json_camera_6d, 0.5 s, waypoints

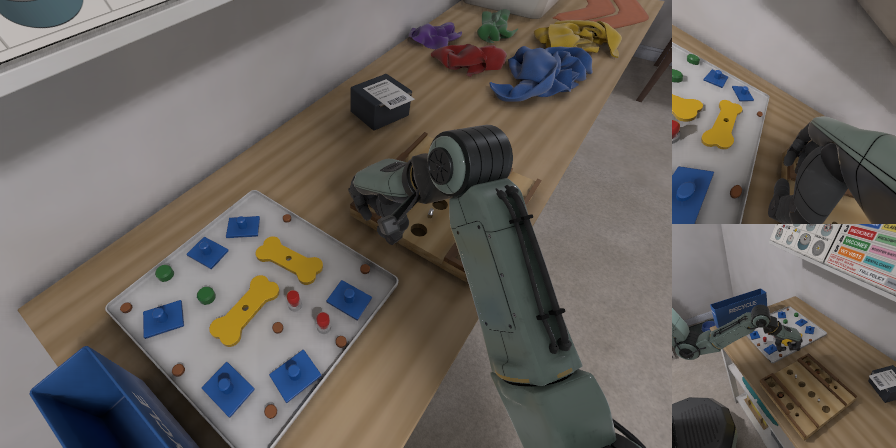R 71 3 632, 4 62 78, -54 -64 54, 11, tips 22 35 129, 23 78 131, 8 52 89, -13 49 79. Base. Camera 573, -3 -63 -78
{"arm": {"position": [0.071, 0.003, 0.632], "rotation": [-0.838, 0.445, -0.316, -0.544, -0.644, 0.538], "gripper": 0.011, "thumb": [0.022, 0.035, 0.129], "index": [0.023, 0.078, 0.131], "middle": [0.008, 0.052, 0.089], "ring": [-0.013, 0.049, 0.079]}, "base": [0.000, 0.000, 0.000]}

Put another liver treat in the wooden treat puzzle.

{"arm": {"position": [0.056, 0.045, 0.620], "rotation": [-0.646, 0.607, -0.464, -0.763, -0.490, 0.421], "gripper": 0.012, "thumb": [0.022, 0.035, 0.129], "index": [0.023, 0.078, 0.131], "middle": [0.007, 0.052, 0.089], "ring": [-0.013, 0.049, 0.080]}, "base": [0.000, 0.000, 0.000]}
